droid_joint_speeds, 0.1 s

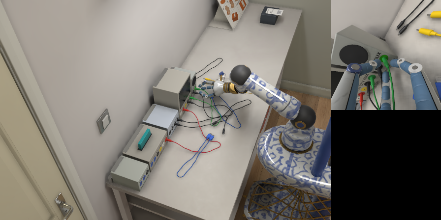R joints 0 61 -40 113 -32 -75 -142, 637 -224 874, 94 1 -34, -34 0 -94, 26, tips 0 -20 147, 18 10 147, -19 11 146. Torso joints 512. Base. Camera 68 1230 2287, 35 -61 -71, -90 -43 -8

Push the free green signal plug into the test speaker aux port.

[-0.19, -0.38, -0.26, 0.01, -0.73, 0.65, 0.48, 0.81, 0.000, 0.000, 0.000, 0.000, 0.000, 0.000, 0.000, 0.000, 0.000, 0.000, 0.000, 0.000, 0.00]
